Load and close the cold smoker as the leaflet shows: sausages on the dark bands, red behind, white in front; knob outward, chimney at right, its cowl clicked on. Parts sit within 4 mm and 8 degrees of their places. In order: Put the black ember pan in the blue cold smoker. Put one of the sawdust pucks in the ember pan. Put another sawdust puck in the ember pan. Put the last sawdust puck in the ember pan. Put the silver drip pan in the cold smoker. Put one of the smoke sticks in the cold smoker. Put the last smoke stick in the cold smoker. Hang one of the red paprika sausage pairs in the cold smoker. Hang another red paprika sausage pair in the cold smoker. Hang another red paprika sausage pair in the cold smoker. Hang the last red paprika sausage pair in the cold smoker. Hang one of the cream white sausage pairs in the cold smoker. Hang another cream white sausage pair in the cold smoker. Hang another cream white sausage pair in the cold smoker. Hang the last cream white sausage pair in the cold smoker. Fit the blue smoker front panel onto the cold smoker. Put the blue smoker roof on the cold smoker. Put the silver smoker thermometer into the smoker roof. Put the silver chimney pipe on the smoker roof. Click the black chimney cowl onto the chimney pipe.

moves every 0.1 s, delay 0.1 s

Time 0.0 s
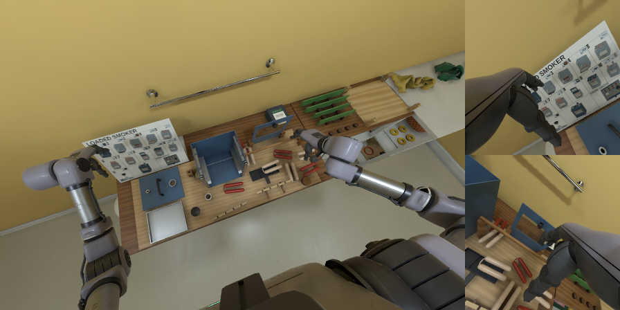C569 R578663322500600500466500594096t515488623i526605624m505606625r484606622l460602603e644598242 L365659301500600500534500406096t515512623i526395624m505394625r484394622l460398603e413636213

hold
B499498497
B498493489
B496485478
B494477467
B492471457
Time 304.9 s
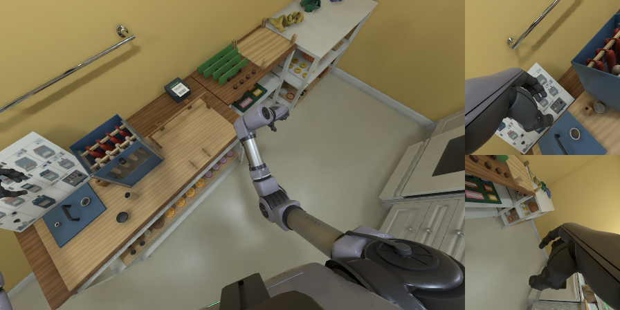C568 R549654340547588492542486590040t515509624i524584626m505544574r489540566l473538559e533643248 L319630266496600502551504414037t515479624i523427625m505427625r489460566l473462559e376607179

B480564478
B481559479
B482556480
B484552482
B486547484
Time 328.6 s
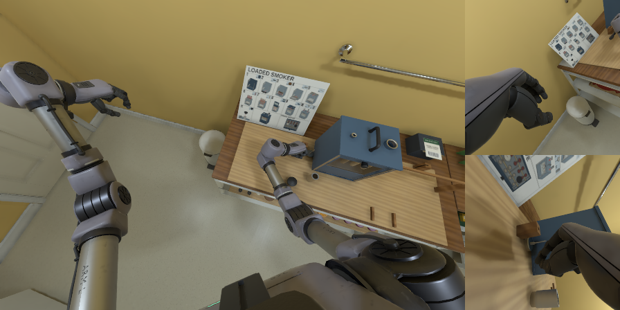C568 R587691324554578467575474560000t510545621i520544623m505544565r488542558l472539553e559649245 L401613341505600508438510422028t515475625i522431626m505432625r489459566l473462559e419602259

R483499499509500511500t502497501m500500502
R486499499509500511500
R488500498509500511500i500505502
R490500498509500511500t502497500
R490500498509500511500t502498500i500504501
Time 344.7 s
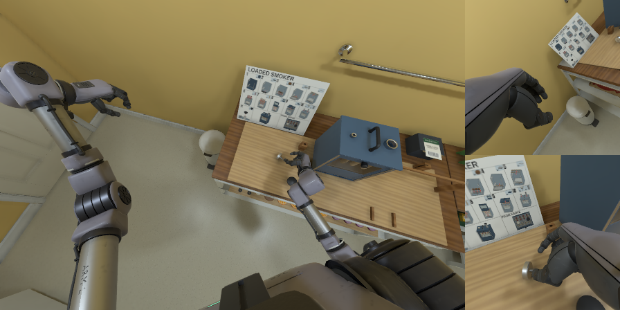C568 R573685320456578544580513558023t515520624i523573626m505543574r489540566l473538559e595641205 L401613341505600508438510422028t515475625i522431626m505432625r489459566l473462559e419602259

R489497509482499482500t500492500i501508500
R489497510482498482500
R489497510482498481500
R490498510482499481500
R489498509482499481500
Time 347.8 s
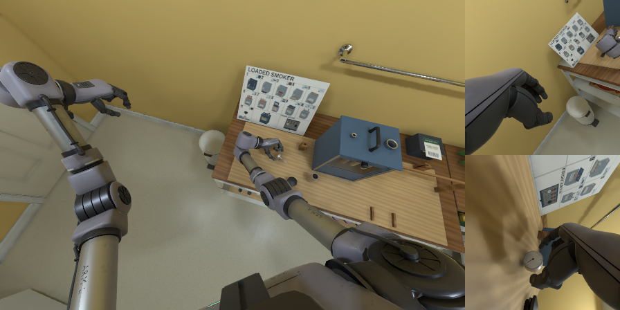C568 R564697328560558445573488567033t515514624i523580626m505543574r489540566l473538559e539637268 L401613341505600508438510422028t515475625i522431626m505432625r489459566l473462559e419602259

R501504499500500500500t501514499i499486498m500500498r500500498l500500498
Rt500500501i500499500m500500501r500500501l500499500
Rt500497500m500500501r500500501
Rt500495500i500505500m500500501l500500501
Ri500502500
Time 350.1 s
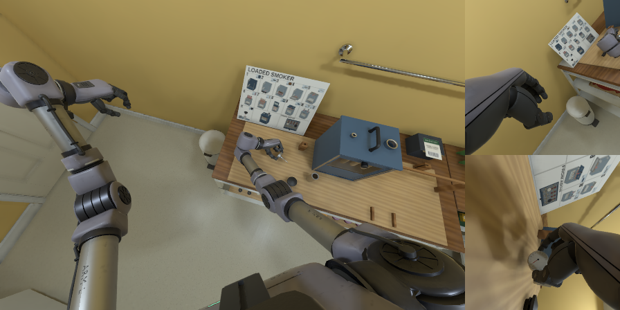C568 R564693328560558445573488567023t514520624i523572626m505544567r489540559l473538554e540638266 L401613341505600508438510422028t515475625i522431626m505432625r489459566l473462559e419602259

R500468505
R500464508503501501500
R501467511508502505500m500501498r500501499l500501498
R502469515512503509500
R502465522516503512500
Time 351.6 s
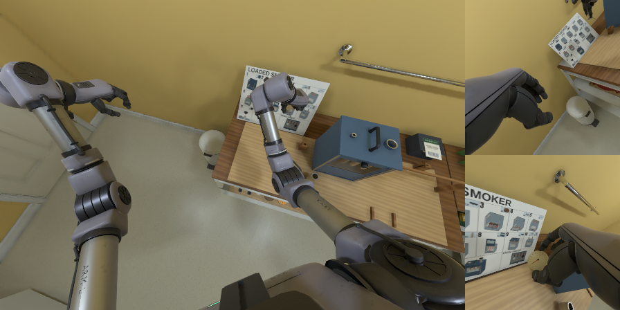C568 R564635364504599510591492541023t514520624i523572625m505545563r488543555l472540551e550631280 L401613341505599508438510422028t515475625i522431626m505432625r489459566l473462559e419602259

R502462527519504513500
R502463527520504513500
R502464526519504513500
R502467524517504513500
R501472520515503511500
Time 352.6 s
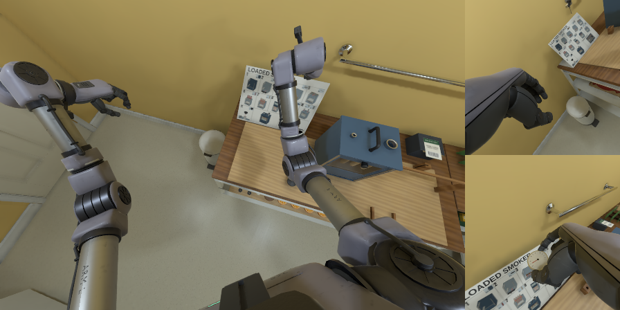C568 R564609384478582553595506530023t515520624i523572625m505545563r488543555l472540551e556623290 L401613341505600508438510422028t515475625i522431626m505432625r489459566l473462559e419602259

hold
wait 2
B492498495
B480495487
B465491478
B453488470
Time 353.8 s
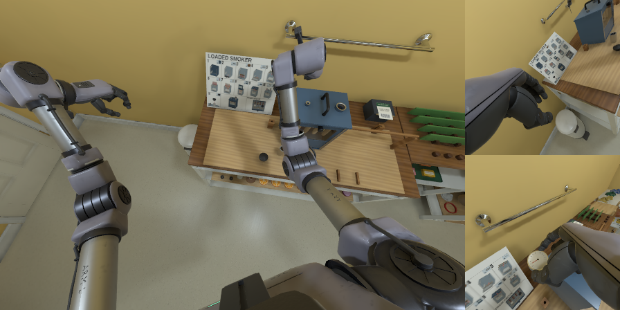C568 R568614381478582553595506530023t515520624i523572625m505545563r488543555l472540551e557628291 L404619339505600508437510423028t515475625i522431626m505432625r489459566l473462559e420606258

B466492477
B479495486
hold
hold
hold
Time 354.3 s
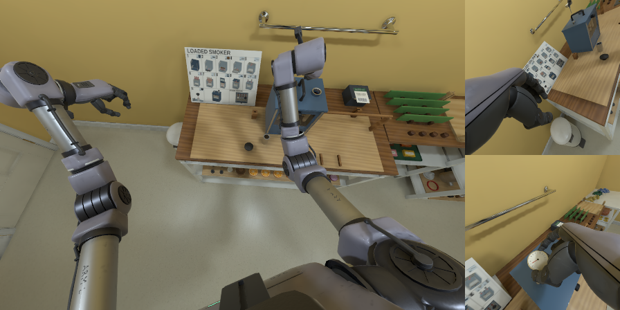C569 R561606383478582553595506531023t515520624i523572625m505545563r488543555l472540551e554620289 L397610339505600508438510422028t515475625i522431626m505432625r489459566l473462559e416599257

hold
hold
Rt502517497
hold
hold
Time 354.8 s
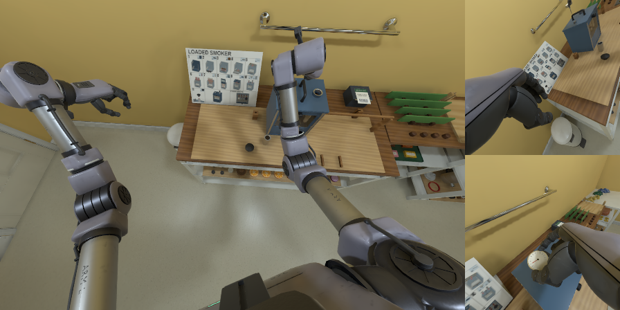C568 R563610383478582553595506531023t515520624i523572625m505545563r488543555l472540551e555625289 L400615339505600508438510422028t515475625i522431626m505432625r489459566l473462559e418603257

R500512500
R499523500
R499525499
R500519499
R500510500
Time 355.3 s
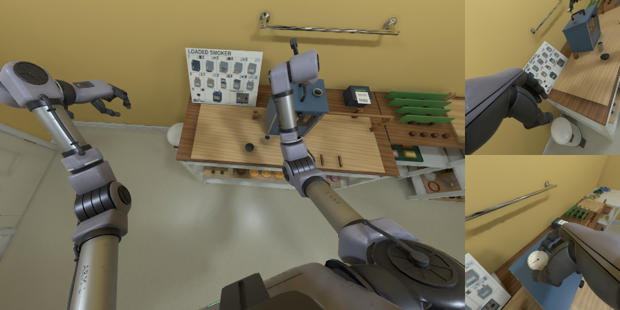C568 R563620382478582553595506531023t514520624i523572625m505545563r488543555l472540551e556629284 L400615339505600508438510422028t515475625i522431626m505432625r489459566l473462559e418603257

hold
hold
hold
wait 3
R500502500502500501500
R500504499504500502500
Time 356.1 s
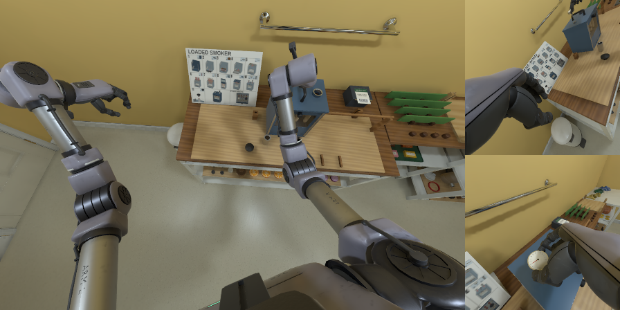C568 R563621383477581554595506531023t514520624i523572625m505545563r488543555l472540551e557630284 L399615339505600508438510422028t515475625i522431626m505432625r489459566l473462559e418603257

R501506498504500503500
R500506498504500503500
R500508499504500502500
R500512499503500502500
R500517500502500501500
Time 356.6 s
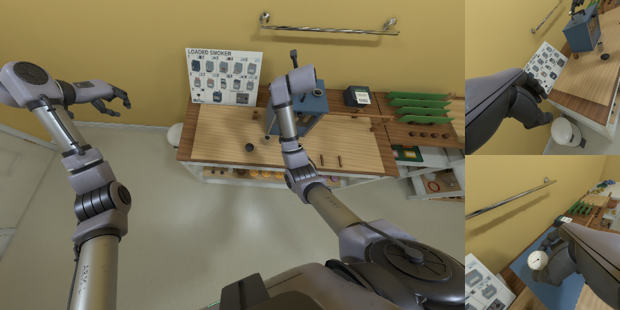C568 R563625382474576559595508531023t514520624i523572625m505545563r488543555l472540551e559634279 L399615339505600508438510422028t515475625i522431626m505432625r489459566l473462559e418603257

R500519500
R500520500
R500519500
R500515500
R500511500
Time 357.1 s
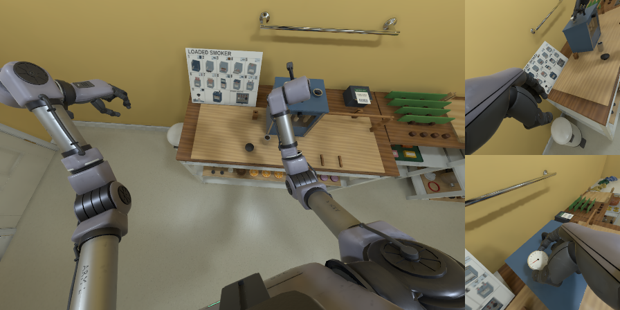C568 R563635382474576560595508531023t514520624i523572625m505545563r488543555l472540551e560637274 L400615339505600508438510422028t515475625i522431626m505432625r489459566l473462559e418603257

R500508500
R500508500
hold
hold
hold
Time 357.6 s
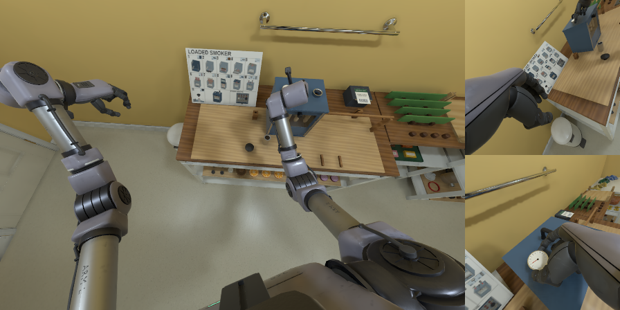C568 R563637382474575560595508531023t515520624i523572625m505545563r488543555l472540551e560638273 L400615339505600508438510422028t515475625i522431626m505432625r489459566l473462559e418603257

Rt502512498i499489498
R500500500t501504499i500496499
Rt500499500i500501500
hold
Rt500499500
Ri500501500
Rt500497500i500503500
Rt500493500i501507500m500499503r500499503l500499502
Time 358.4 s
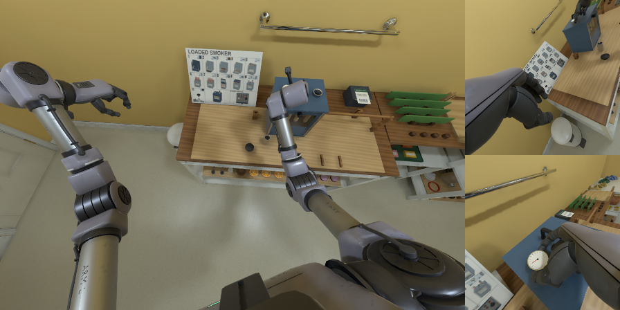C568 R563637382474575560595508531026t515518624i523574626m505545563r488543555l472540551e560638273 L400615339505600508438510422028t515475625i522431626m505432625r489459566l473462559e418603257

Rm500500506r500499505l500499504
Rm500500506r500499505l500499504
Rm500500506r500499506l500499505
R500498499m500499505r500499505
R502488496r500499504l500499503
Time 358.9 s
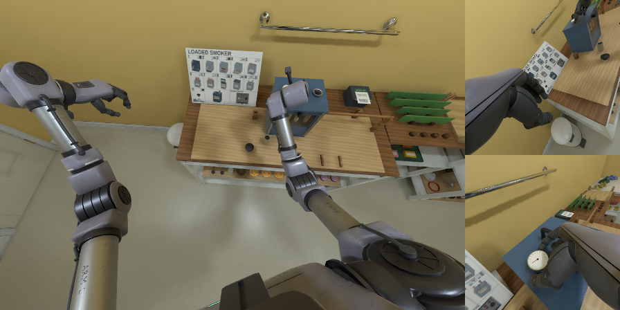C568 R563637382474575560595508531036t514511624i524581626m505544571r489541563l473538557e560638273 L400615339505600508438510422028t515475625i522431626m505432625r489459566l473462559e418603257

R503478491t501502500i500499500m500500502l500499502
R503474484r500500501
R500478478500499499500t500501500
R498487476499492496500
R495495476497485493500
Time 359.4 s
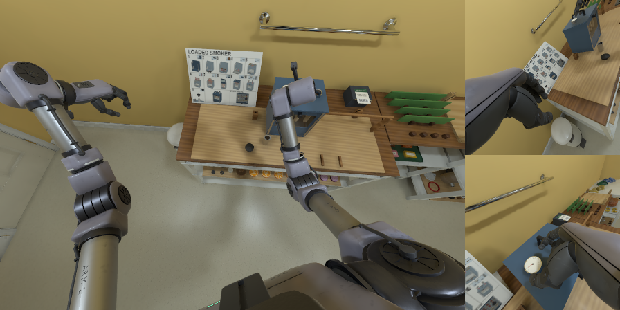C568 R564628376474575560595507532034t515512624i524580626m505544574r489540566l473537559e561638273 L400615339505599508438510422028t515475625i522431626m505432625r489459566l473462559e418603257

R493501470496480490500
R491504463496479490500
R490508461496478489500
R490511465496478489500
R490514471496478489500
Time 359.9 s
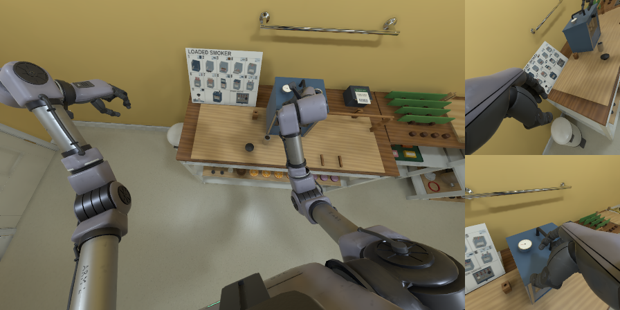C568 R559629356470585544576494565034t515512624i524580626m505544574r489540566l473537559e567646258 L400615339505600508438510422028t515475625i522431626m505432625r489459566l473462559e418603257

R490517475496477490500
R491521480496478490500
R491524484496478489500
R491528490496478489500
R492531494496478490500
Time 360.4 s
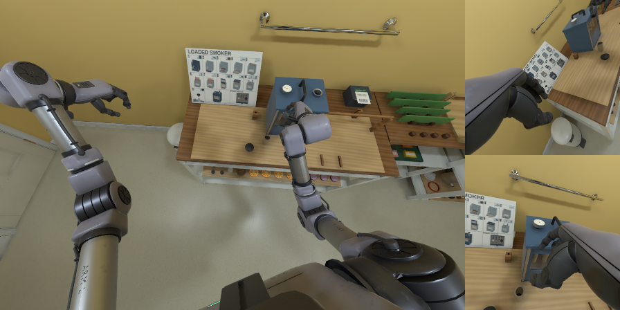C568 R554640344474593525541487590034t515512624i524580626m505544574r489540566l473537559e573649246 L399615339505600508438510422028t515475625i522431626m505432625r489459566l473462559e418603257

R493535498496478490500
R493538502496478489500
R492541507496479490500
R492543511496479490500
R493541512497480490500
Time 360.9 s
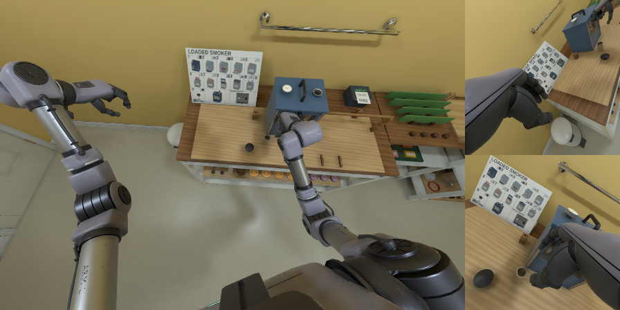C568 R550661344486599509499491600034t515512624i524580626m505544574r489540566l473537559e575649244 L399615339505600508438510422028t515475625i522431626m505432625r489459566l473462559e418603257

R494538511497481491500
R495530508498485493500
R497520505499490495500
R498511502
hold
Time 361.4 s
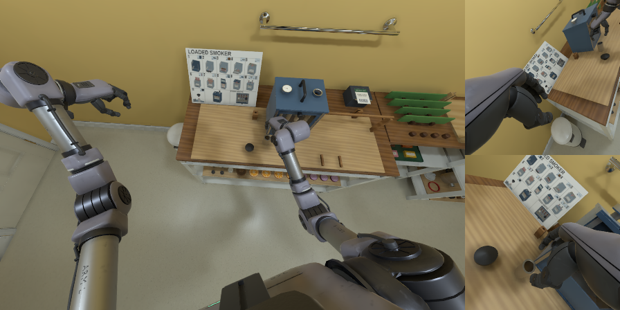C568 R548677348498600503471497596034t515512624i524580626m505544574r489540566l473537559e572649247 L400615339505600508438510422028t515475625i522431626m505432625r489459566l473462559e418603257

R500500500500500500500
R501499500
hold
hold
hold
R500512501
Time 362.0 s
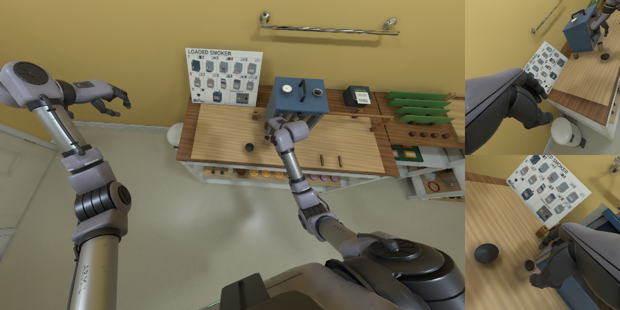C568 R548677348498600503471497596034t515512624i524580626m505544574r489540566l473537559e572649247 L400615339505600508438510422028t515475625i522431626m505432625r489459566l473462559e418603257

R500525501
R499531500
R500530500t500501500i500498500
R500527501t500504500i499495500
R500522500
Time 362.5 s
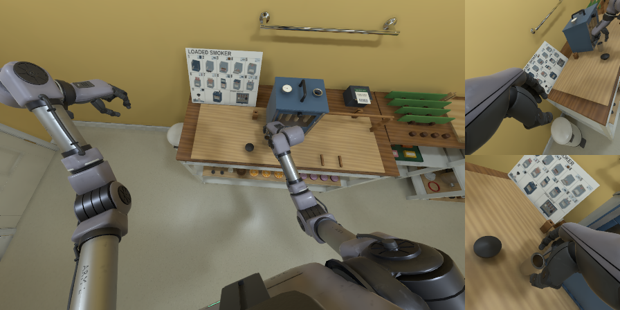C568 R548689349498600502471497596034t515512624i523580626m505544574r489540566l473537559e571649246 L399615339505600508438510422028t515475625i522431626m505432625r489459566l473462559e418603257

R500512500t500504500i500497500
Rt501503500i500496500
Rt501512499i499488498m500500499r500500498l500500498
Rt501520496i498480495m500500497r500500497l500500497
Rt499498500i500501500m500500501r500500501l500500501
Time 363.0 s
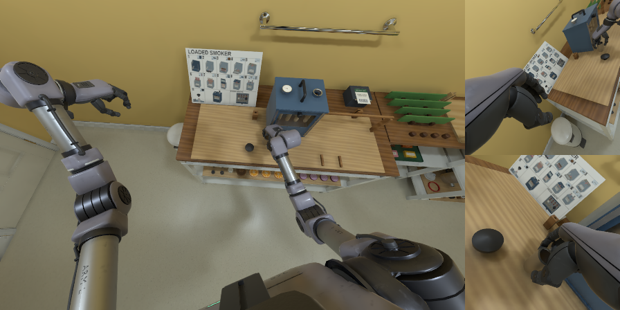C568 R548694349498600503471497596022t516520624i523570625m505544573r489540565l473537559e570650245 L400615339505600508438510422028t515475625i522431626m505432625r489459566l473462559e418603257

Rt501502500i500498500r500500502l500500501
Rt501509499i499491498m500500499r500500499l500501499
Rt502516497i499484496m500500497r500500497l500500497
Rt501515497m500500497
Rt502516496i499484495m500500497r500500497l500500498
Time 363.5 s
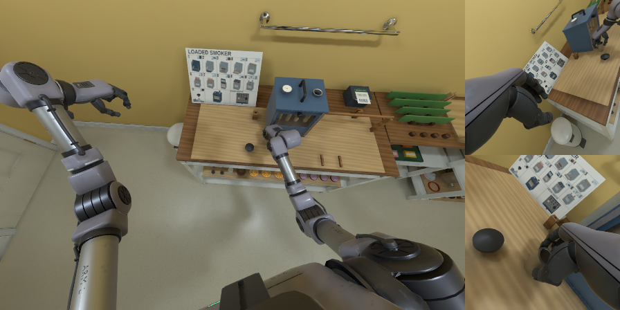C568 R548694349498600503471497596017t515523624i522568625m505543570r489540563l473538557e570650245 L399615339505600508438510422028t515475625i522431626m505432625r489459566l473462559e418603257

R500500499m500500497l500500498
R500494496i499484496m500500497r500500497l500500498
R500486491m500500497r500501497l500501498
R500479485
R501473481m500500497r500501498l500501498
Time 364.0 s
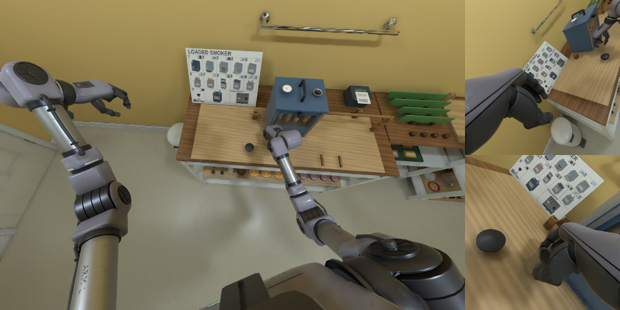C568 R548690346498600503471497596017t514524624i522568625m505544566r488541559l473538553e571650242 L400615339505600508438510422028t515475625i522431626m505432625r489459566l473462559e418603257

R507465482500502500500
R514458487499505500500m500501498r500501498l500501498
R521451495499507500500
R526445500499508500500
R529444502500508500500
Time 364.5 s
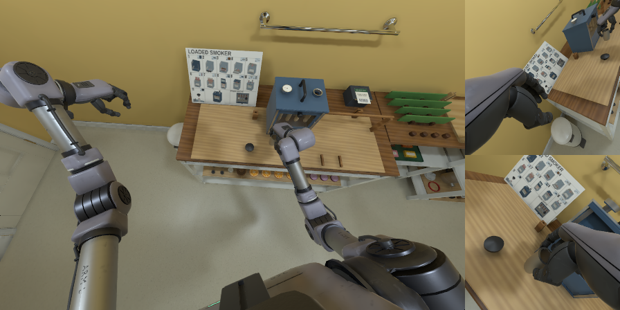C568 R555669339499600503479497598017t514524624i522568625m505544563r488542556l472540551e584648242 L399615339505600508438510422028t515475625i522431626m505432625r489459566l473462559e418603257

R530444503500508500500
R531443504499508500500
R530445507499508500500
R532446513500509500500
R534452520500510500500
